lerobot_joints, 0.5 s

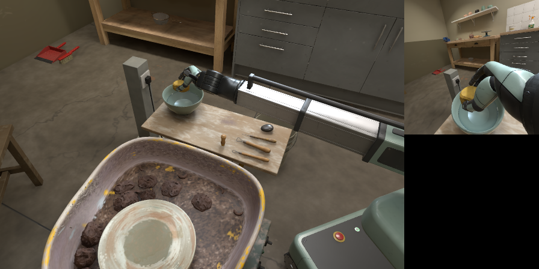R joints -40 91 178 178 134 41 -78, 826 545 172, 48 52 -71, 85 -49 21, 45, tips 16 16 125, 21 76 125, 4 77 125, -13 72 122. Torso joints 345. Camera -78 778 794, 67 -24 -70, -34 -94 0
{"j1.pos": -39.6, "j2.pos": 91.3, "j3.pos": 178.3, "j4.pos": 178.3, "j5.pos": 133.7, "j6.pos": 41.1, "j7.pos": -77.8, "grip.pos": 47, "thumb_x.pos": 15.7, "thumb_y.pos": 15.9, "thumb_z.pos": 124.9, "index_x.pos": 20.9, "index_y.pos": 75.6, "index_z.pos": 125.1, "middle_x.pos": 3.5, "middle_y.pos": 76.7, "middle_z.pos": 125.5, "ring_x.pos": -13.2, "ring_y.pos": 72.1, "ring_z.pos": 122.1, "t1.pos": 345.0}

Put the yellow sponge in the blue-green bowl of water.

{"j1.pos": -37.4, "j2.pos": 85.8, "j3.pos": 193.4, "j4.pos": 193.4, "j5.pos": 128.8, "j6.pos": 38.2, "j7.pos": -71.0, "grip.pos": 31, "thumb_x.pos": 14.7, "thumb_y.pos": 20.1, "thumb_z.pos": 124.6, "index_x.pos": 20.9, "index_y.pos": 75.7, "index_z.pos": 125.1, "middle_x.pos": 3.9, "middle_y.pos": 74.5, "middle_z.pos": 124.8, "ring_x.pos": -12.9, "ring_y.pos": 69.9, "ring_z.pos": 121.8, "t1.pos": 345.0}
